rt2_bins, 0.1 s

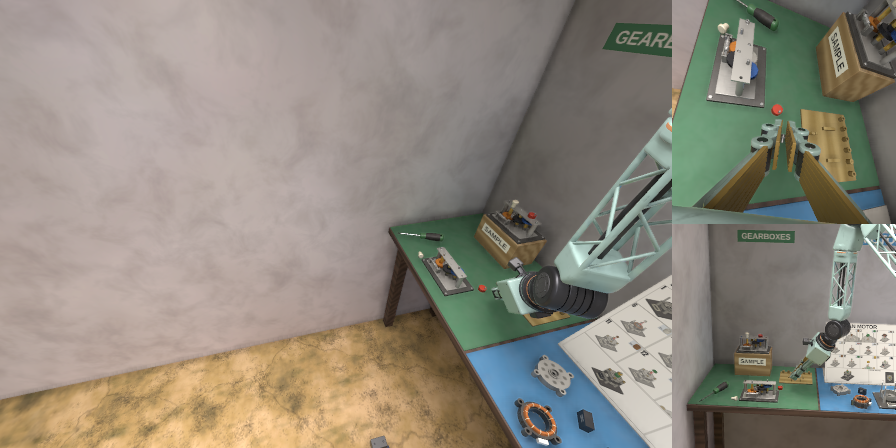R 758 78 907, 60 12 -79, 56 -77 31, 7. Camera 53 255 1598, 66 41 -63, 53 -85 0

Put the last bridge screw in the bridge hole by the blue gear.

0 129 136 132 138 117 129 255
